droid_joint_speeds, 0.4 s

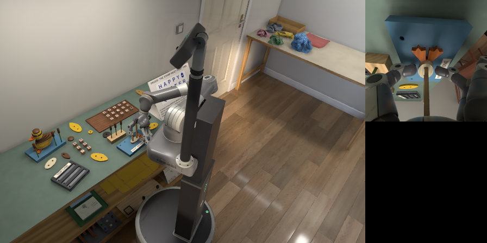R joints 99 90 68 132 -101 67 -163, 378 -86 859, 5 43 -90, -98 17 3, 38, tips 0 -32 158, 30 119 162, 0 29 160, -30 124 157. Torso joints 858. Base. Camera -350 1008 2202, 26 -70 -67, -90 -42 8

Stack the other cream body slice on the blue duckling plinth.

[0.02, -0.09, 0.13, 0.06, 0.12, 0.05, -0.01, 0.68, 0.000, -0.015, -0.003, 0.000, 0.002, 0.001, 0.000, 0.015, 0.000, 0.000, 0.000, 0.000, 0.000, 0.000, 0.000, 0.000]
